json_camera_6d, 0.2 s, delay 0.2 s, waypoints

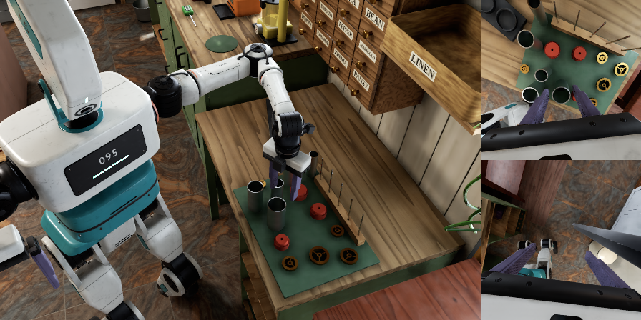R -411 256 779, 2 69 73, -84 40 -36, 128. L 128 88 1260, 2 69 73, 77 45 -45, 61. Base. Camera 1128, -2 -69 -72
{"right": {"position": [-0.411, 0.256, 0.779], "rotation": [0.539, 0.605, -0.586, -0.842, 0.401, -0.361], "gripper": 0.128}, "left": {"position": [0.128, 0.088, 1.260], "rotation": [0.636, -0.570, 0.520, 0.771, 0.453, -0.448], "gripper": 0.061}, "base": [0.000, 0.000, 0.000]}

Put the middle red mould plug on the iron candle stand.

{"right": {"position": [-0.411, 0.256, 0.779], "rotation": [0.547, 0.597, -0.587, -0.837, 0.406, -0.368], "gripper": 0.128}, "left": {"position": [0.125, 0.127, 1.227], "rotation": [0.613, -0.583, 0.533, 0.790, 0.435, -0.432], "gripper": 0.061}, "base": [-0.001, 0.000, 0.000]}
